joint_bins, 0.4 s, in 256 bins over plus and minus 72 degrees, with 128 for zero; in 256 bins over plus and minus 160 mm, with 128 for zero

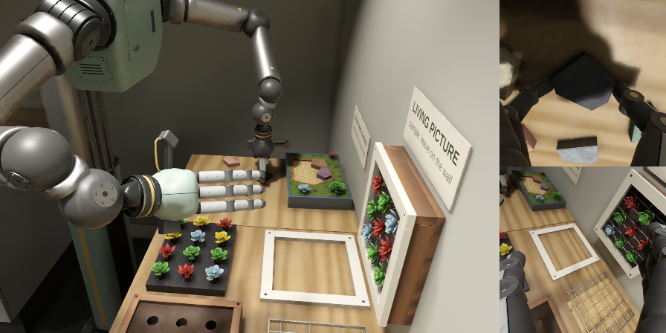R joints -30 65 46 93 -71 40 97, 464 -472 355, 56 74 -37, 81 -41 42, 126, tips 0 -75 145, 23 74 147, 0 74 147, -23 74 147. L joints 79 30 -121 97 -57 -15 -104, 445 173 19, 0 4 -100, 16 -99 -4, 65, tips 0 43 145, 23 -101 131, 0 -40 147, -23 -102 129. Torso joints 926. Base. Camera 600 -1016 721, -14 86 -49, 98 17 1

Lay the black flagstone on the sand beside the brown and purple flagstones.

128 128 128 128 128 128 128 255 128 128 128 128 128 128 128 128 128 128 128 128 128 128 128 128 128 128 128 93 128 125 128 128 133 131 128 134 127 128 132 132 128 128 128 128
